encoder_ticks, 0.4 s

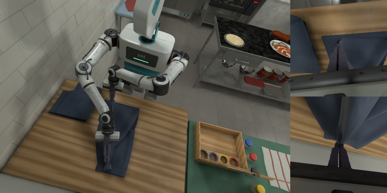R joints 86 9 -109 66 -130 39 -115, 707 12 903, 68 23 -69, -32 95 0, 4. L joints 100 -11 -104 98 -95 75 -61, 334 -126 922, 20 -3 -98, -15 99 -6, 2. Torso joints 389. Base. Camera 808 140 1805, -56 -5 -83, -29 94 15
3023,2154,803,2796,572,2492,740,4,3180,1924,868,3167,971,2906,1359,2,389,0,0,2048

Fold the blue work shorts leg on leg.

2999,2152,796,2776,555,2468,741,1,3142,1897,823,3141,928,2877,1380,0,389,0,0,2048
